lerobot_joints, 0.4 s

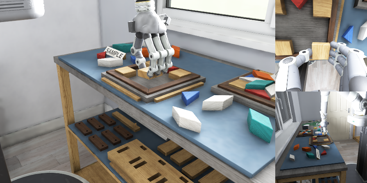R joints -14 52 -51 127 63 36 -8, 414 -252 96, 0 -14 -99, -3 -99 14, 53, tips 0 -40 176, 30 36 178, 0 37 178, -30 36 178. Torso joints 859. Base. Camera -117 -844 375, 57 71 -42, 78 -63 0
{"j1.pos": -14.1, "j2.pos": 51.7, "j3.pos": -50.7, "j4.pos": 127.0, "j5.pos": 63.1, "j6.pos": 36.5, "j7.pos": -8.0, "grip.pos": 35, "thumb_x.pos": 0.0, "thumb_y.pos": -40.0, "thumb_z.pos": 175.9, "index_x.pos": 30.3, "index_y.pos": 36.4, "index_z.pos": 178.2, "middle_x.pos": 0.0, "middle_y.pos": 36.5, "middle_z.pos": 178.0, "ring_x.pos": -30.3, "ring_y.pos": 36.4, "ring_z.pos": 177.9, "t1.pos": 858.9, "forward.pos": 0.0, "left.pos": 0.0, "turn_left.pos": 0.0}

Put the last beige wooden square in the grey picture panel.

{"j1.pos": -12.8, "j2.pos": 53.5, "j3.pos": -48.9, "j4.pos": 125.9, "j5.pos": 64.4, "j6.pos": 36.2, "j7.pos": -8.5, "grip.pos": 25, "thumb_x.pos": 0.0, "thumb_y.pos": -28.3, "thumb_z.pos": 173.8, "index_x.pos": 30.3, "index_y.pos": 30.4, "index_z.pos": 177.3, "middle_x.pos": 0.0, "middle_y.pos": 30.5, "middle_z.pos": 177.1, "ring_x.pos": -30.3, "ring_y.pos": 30.4, "ring_z.pos": 176.9, "t1.pos": 858.8, "forward.pos": 0.0, "left.pos": 0.0, "turn_left.pos": 0.0}
